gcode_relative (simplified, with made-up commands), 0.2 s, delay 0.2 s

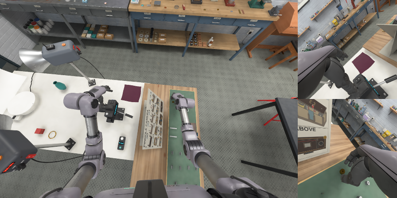R 530 -256 48, 0 0 -100, 94 35 0, 33, tips 14 23 124, 23 71 125, 5 71 125, -11 40 66, -27 38 59. L 480 270 319, 0 0 -100, -94 34 0, 96, tips 15 12 123, 26 -105 124, 5 -106 125, -16 -106 122, -40 -102 103. Base. Head -3 69. Camera 216 -3 939, 36 -2 -93, -5 -100 0

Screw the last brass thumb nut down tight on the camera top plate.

T1 G91 G1 X-0.6 Y0.9 Z-3.8
